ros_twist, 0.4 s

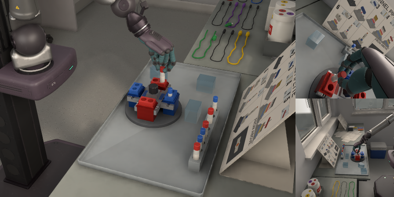R 532 50 139, 4 1 -100, 100 1 4, 10, tips 15 34 124, 24 59 125, 7 59 124, -10 43 56, -22 42 51. Base. Camera 882 -968 778, -30 76 -58, 93 36 -1

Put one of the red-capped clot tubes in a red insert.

twist: {linear: {x: 0.000, y: 0.000, z: -0.048}, angular: {x: 0.00, y: 0.00, z: 0.00}}
gripper: {position: 0.000}
thumb: {thumb_x: 0.000, thumb_y: 0.000, thumb_z: 0.000}
index: {index_x: 0.000, index_y: 0.000, index_z: 0.000}
middle: {middle_x: 0.000, middle_y: 0.000, middle_z: 0.000}
ring: {ring_x: 0.000, ring_y: 0.000, ring_z: 0.000}
little: {little_x: 0.000, little_y: 0.000, little_z: 0.000}
cmd_vel: {linear: {x: 0.000, y: 0.000}, angular: {z: 0.000}}
